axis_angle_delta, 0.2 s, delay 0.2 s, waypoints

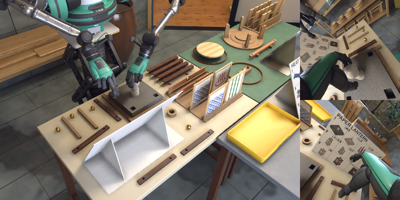R 454 -209 236, 0 0 -100, 100 0 0, 96, tips 15 -12 123, 24 105 124, 6 106 125, -10 40 66, -21 39 59. L 385 -8 122, 0 1 -100, -19 98 1, 57, tips 15 -11 124, 24 -83 125, 6 -82 125, -10 -41 66, -22 -39 60. Base. Camera 1241 -667 980, -55 49 -67, 66 75 1

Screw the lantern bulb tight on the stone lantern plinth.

right position: 0.1 0.1 0.0; thumb: 0.0 0.0 0.0; index: -0.1 0.0 0.0; middle: 0.0 0.0 0.0; ring: 0.0 0.0 -0.1; little: 0.0 0.0 0.0
left position: -0.2 0.0 0.1; rotation: 0.00 0.00 1.00 19.0; gripper: 5.7; thumb: 0.0 0.0 0.0; index: 0.0 0.0 0.0; middle: 0.0 0.0 0.0; ring: 0.0 0.0 0.0; little: 0.1 0.0 -0.1
base: 0.0 0.0 0.0
